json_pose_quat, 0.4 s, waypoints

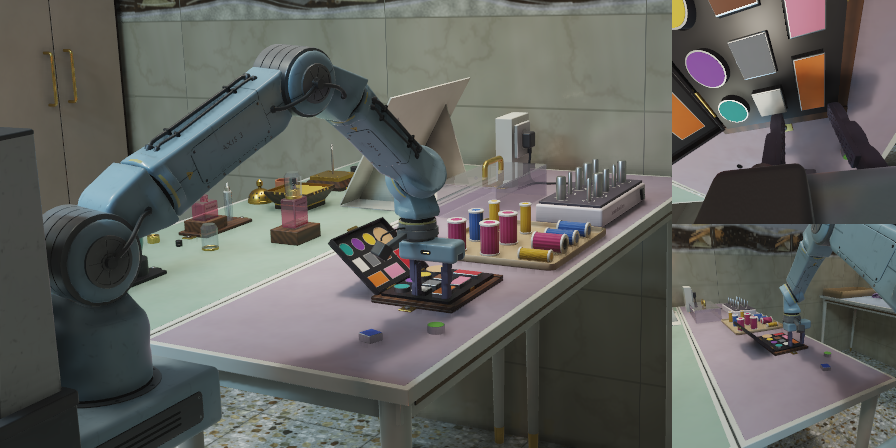R 676 -149 831, 0 -1 -100, 0 -100 1, 44. Camera -925 -1009 1375, 82 52 -23, 53 -85 -5
{"arm": {"position": [0.676, -0.149, 0.831], "rotation": [0.003, 1.000, -0.001, -0.001], "gripper": 0.044}}

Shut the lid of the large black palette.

{"arm": {"position": [0.684, -0.120, 0.920], "rotation": [0.003, 1.000, -0.001, 0.000], "gripper": 0.043}}
